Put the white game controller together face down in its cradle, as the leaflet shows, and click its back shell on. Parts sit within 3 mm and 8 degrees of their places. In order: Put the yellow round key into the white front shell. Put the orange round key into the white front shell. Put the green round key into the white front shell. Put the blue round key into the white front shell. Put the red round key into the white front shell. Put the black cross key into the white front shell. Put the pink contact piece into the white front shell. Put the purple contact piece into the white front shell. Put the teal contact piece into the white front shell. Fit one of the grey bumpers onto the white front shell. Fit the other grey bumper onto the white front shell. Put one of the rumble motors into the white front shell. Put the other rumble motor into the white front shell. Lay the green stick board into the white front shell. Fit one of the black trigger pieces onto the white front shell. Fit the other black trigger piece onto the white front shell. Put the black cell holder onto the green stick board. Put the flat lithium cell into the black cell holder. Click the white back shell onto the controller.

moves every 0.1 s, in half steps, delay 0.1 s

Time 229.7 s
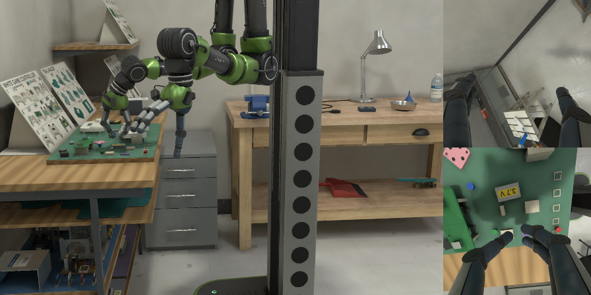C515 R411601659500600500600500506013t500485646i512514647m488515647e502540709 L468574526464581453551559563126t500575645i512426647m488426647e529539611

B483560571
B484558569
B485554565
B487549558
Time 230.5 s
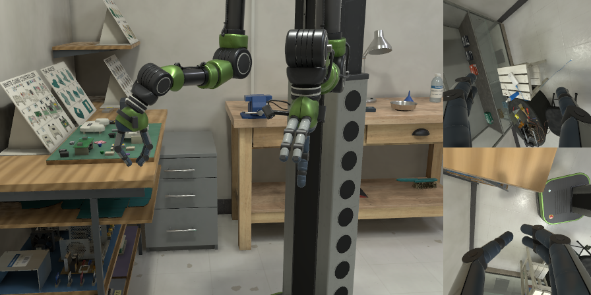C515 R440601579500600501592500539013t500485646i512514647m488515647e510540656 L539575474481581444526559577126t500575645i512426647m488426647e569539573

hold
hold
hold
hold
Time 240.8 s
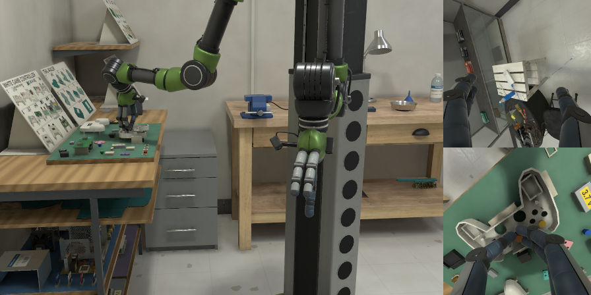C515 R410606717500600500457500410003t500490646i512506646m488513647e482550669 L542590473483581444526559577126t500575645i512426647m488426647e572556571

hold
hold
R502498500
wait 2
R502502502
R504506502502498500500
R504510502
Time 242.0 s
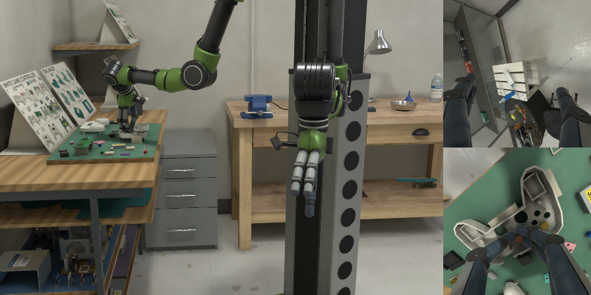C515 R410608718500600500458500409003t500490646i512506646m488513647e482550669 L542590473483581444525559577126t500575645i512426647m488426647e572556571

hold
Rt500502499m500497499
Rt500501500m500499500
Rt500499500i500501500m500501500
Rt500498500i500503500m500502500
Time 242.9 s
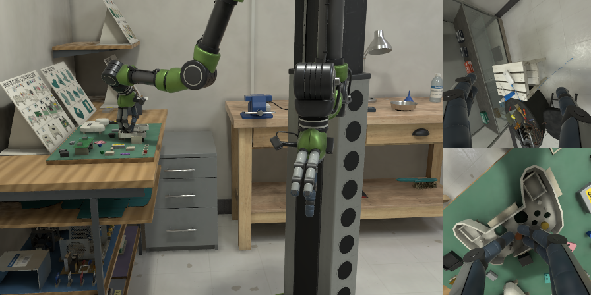C515 R410608718500600500458500409010t500486646i512510646m488517648e482550669 L542590473483581444525559577126t500575645i512426647m488426647e572556571

Ri500502500
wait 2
R504480498504500506500t500498500i500503500m500502499
R504460496509502516500m500501499
R501442478518518537500i500503501m500499500
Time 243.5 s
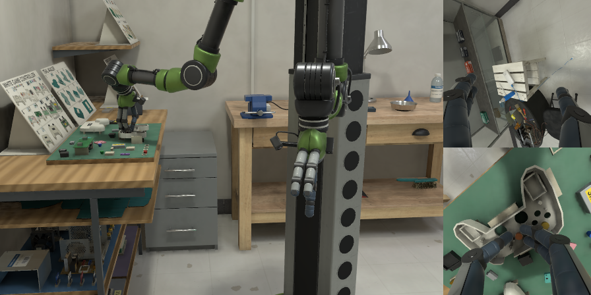C515 R410608718500600501458500409014t500484646i512513646m488518647e483550669 L542590473483581444525559577126t500575645i512426647m488426647e572556571

R498436458523536557500m500498500
R493442434516560573500m500498500
R488456417500578578500
R485470411480590577500
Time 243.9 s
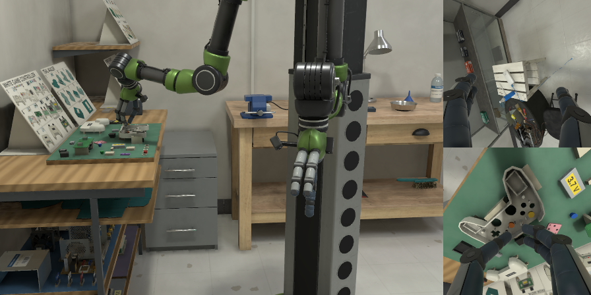C515 R409598712474596514443496418016t500483646i512516647m488517647e494554662 L542590473483581444525559577126t500575645i512426647m488426647e572556571

R483482411462592572500
R482490415447592563500
R482494417433590555500
R482496419424590544500
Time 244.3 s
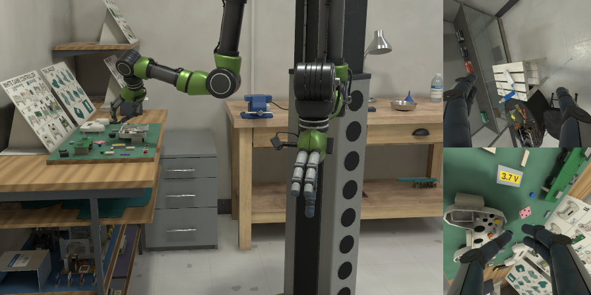C515 R405594698445581522420456459016t500483646i512516647m488516647e504556658 L542590473483581444525559577126t500575645i512426647m488426647e572556571

R480498419416588534500
R480500419411586525500
R478502419409586519500
R476508419410588505500
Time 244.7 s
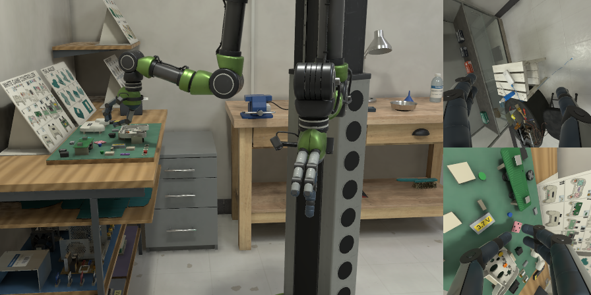C515 R401594684437576518428435525016t500483646i512516647m488516647e506556658 L542590473483581444525559577126t500575645i512426647m488426647e572556571

R476516417410590491500
R474528419419588470500
R474542423430584450500
R475554439449574431500
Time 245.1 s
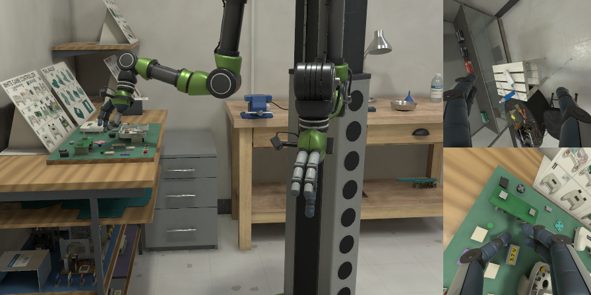C515 R398596670446584510457463582016t500483646i512516647m488516647e503556659 L542590473483581444525559577126t500575645i512426647m488426647e572556571

R478562455466560420500
R485554473480542429500
R493542486489528445500
R500522496496514468500
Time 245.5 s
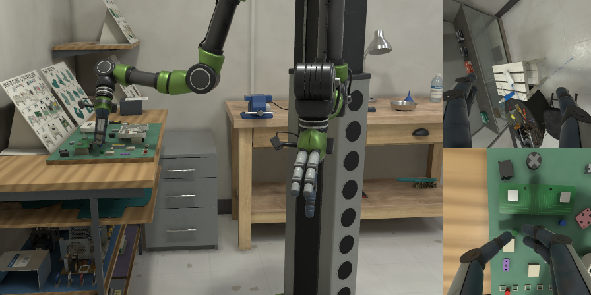C515 R394606661486599502484496599016t500483646i512516647m488516647e484551662 L542590473483581444525559577126t500575645i512426647m488426647e572556571

hold
R504500500
hold
hold
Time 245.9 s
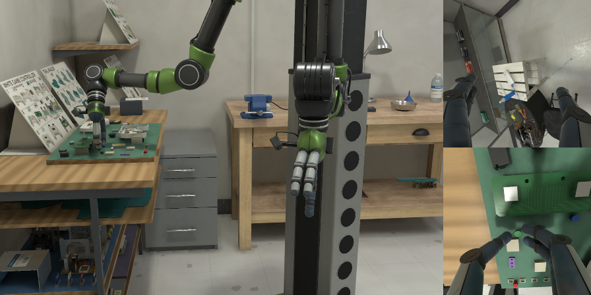C515 R395609661501600500490500599016t500483646i512516647m488516647e477549663 L542590473483581444525559577126t500575645i512426647m488426647e572556571

hold
hold
hold
hold
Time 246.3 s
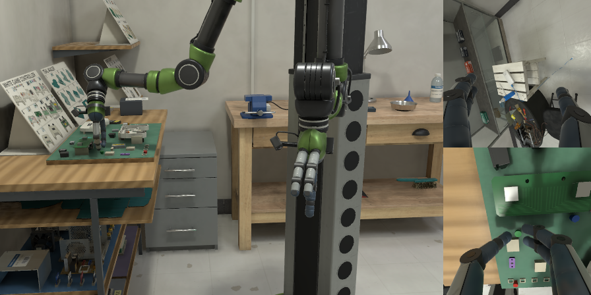C515 R394610661501600500489500599016t500483646i512516647m488516647e477549663 L542590473483581444525559577126t500575645i512426647m488426647e572556571

R504504500500500502500
R502510502
R502516502
R502518502
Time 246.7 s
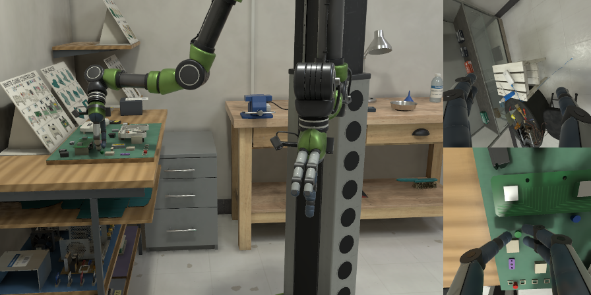C515 R395611661500600500489500599016t500483646i512516647m488516647e477549663 L542590473483581444525559577126t500575645i512426647m488426647e572556571

R502518500
R502516500
hold
hold
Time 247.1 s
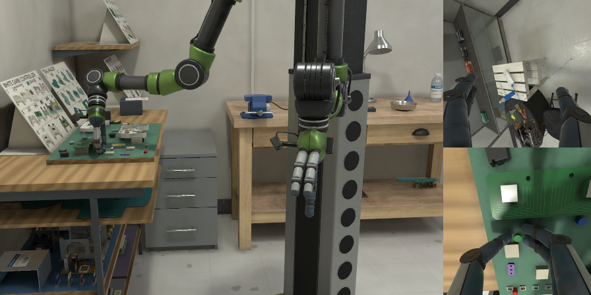C515 R394614661500600500489500599016t500483646i512516647m488516647e477549663 L542590473483581444525559577126t500575645i512426647m488426647e572556571

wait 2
Rt500506500i500495500m500495500
hold
Rt500506500i500494500m500495500
Rt500506500i500494500m500494500
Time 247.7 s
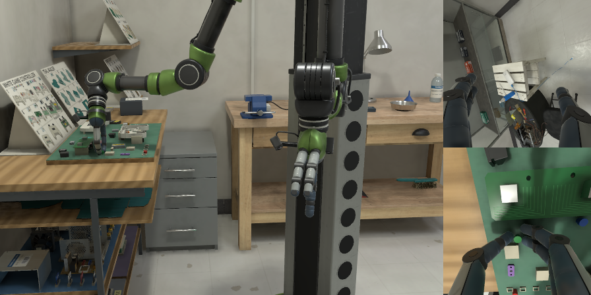C515 R394614661500600500489500599009t500487646i512513647m488513647e477549663 L542590473483581444525559577126t500575645i512426647m488426647e572556571

Rt500500499i500494500m500499500
Rt500502499i500497500m500497499
Rt500505498i500498499m500495498
hold
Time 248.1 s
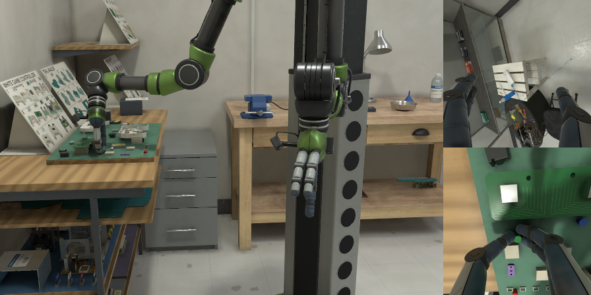C515 R394614661500600500489500599004t500488646i512507647m488513648e477549663 L542590473483581444525559577126t500575645i512426647m488426647e572556571

R502488500
R504470502500502500500
R509446516500508500500
R518422543500516500500
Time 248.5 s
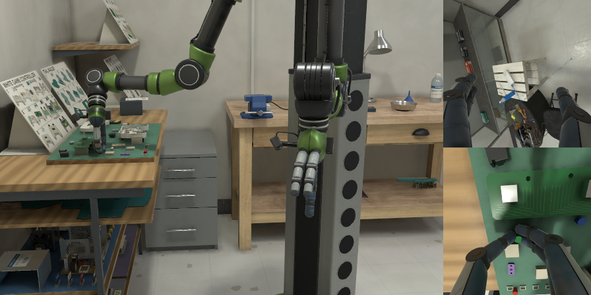C515 R395613661500600500490500599002t500490646i512506646m488513648e477549663 L542590473483581444525559577126t500575645i512426647m488426647e572556571

R532420580500524500500
R548436617500532500500
R559460643500538500500
R564482656500542500500
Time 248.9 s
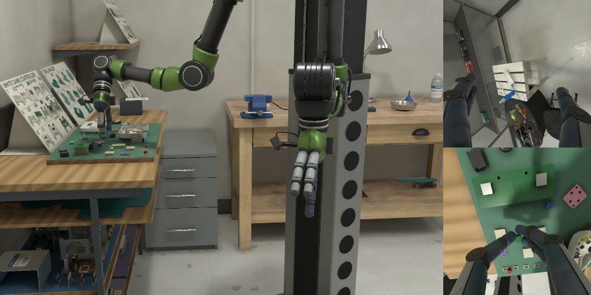C515 R398601672500600500501500600002t500490646i512506646m488513648e482550665 L542590473483581444525559577126t500575645i512426647m488426647e572556571

R562500653500540500500
R559516645500536500500
R548530615500526498500
R530542572
